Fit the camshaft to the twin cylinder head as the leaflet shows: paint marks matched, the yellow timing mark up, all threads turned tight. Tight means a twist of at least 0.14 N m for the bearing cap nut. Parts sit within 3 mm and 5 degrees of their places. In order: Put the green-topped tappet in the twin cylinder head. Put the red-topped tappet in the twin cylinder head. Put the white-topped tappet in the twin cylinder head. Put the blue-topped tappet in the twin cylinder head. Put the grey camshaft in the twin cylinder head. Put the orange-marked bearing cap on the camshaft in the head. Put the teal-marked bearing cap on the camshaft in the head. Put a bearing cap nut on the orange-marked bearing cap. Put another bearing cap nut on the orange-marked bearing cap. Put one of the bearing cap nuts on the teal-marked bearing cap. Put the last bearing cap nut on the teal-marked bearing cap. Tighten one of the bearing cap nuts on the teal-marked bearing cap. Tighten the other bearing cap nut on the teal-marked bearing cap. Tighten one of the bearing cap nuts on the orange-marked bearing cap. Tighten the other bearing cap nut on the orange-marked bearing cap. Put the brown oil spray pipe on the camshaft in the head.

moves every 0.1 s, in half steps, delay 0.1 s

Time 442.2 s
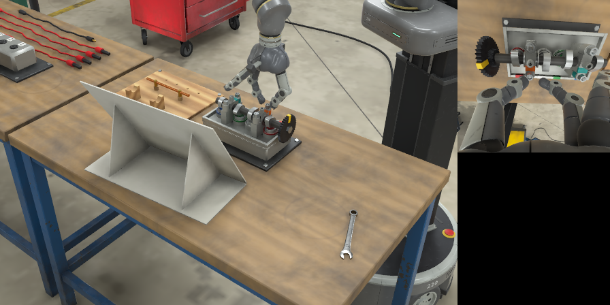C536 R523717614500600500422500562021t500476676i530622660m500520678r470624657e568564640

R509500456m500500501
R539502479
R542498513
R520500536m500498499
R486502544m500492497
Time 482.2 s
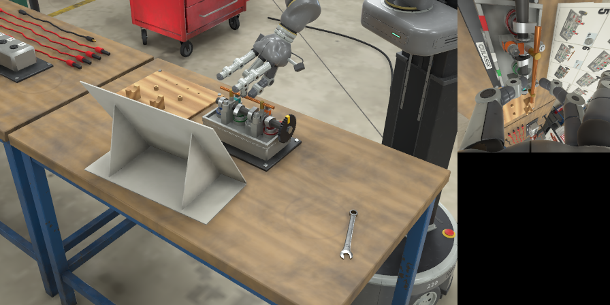C536 R511710617448582477448448433023t500475676i530624657m500522677r470624657e574559645

R497436529
R487426531
R485428531m500503500
R485436526
R485448522
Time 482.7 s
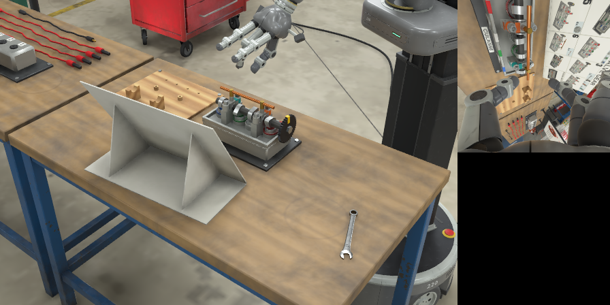C536 R510691625448582477448448433059t500458676i530624657m500540678r470624657e591548657

R489460517
R494474510e521494522
R496488505e509498510
R498498499e501500503
Re498500499
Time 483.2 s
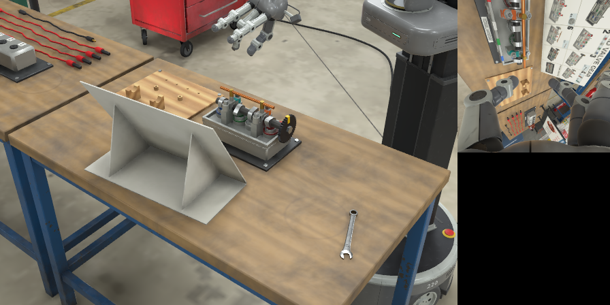C536 R507682629448582477448448432060t500457676i530624657m500540678r470624657e599546664

hold
hold
hold
hold
hold
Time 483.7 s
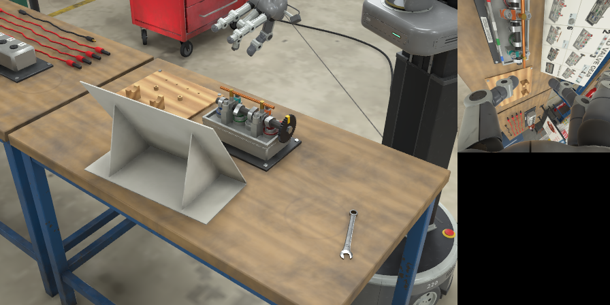C536 R507682629448582477448448433060t500457676i530624657m500540678r470624657e599546664

hold
hold
hold
hold
hold
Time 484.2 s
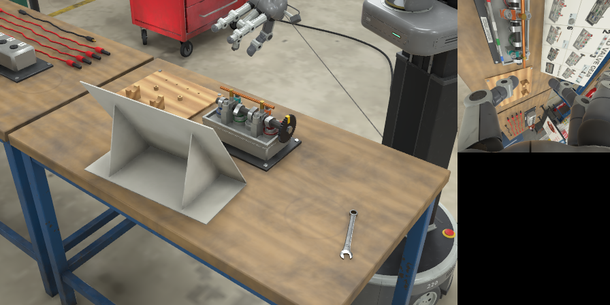C536 R507682629448582477448448433060t500457676i530624657m500540678r470624657e599546664

done
